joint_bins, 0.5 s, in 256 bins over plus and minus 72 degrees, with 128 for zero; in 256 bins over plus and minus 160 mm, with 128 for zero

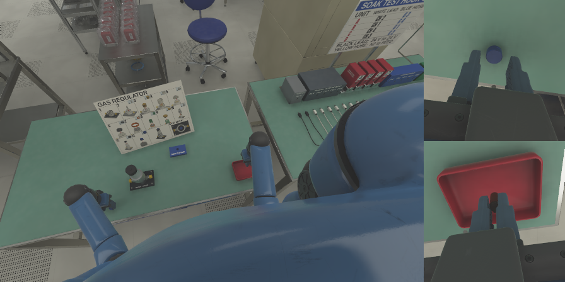R joints 24 -11 105 0 -94 -14, 342 -329 71, 0 0 -100, -17 -99 0, 11. L joints 23 1 87 0 -88 -33, 410 354 38, 0 0 -100, -17 -99 0, 34. Torso joints 828. Base. Camera 91 -25 916, 45 -19 -87, -39 -92 0

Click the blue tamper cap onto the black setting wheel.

128 128 128 128 128 128 0 128 129 119 128 136 128 94 128 128 128 128
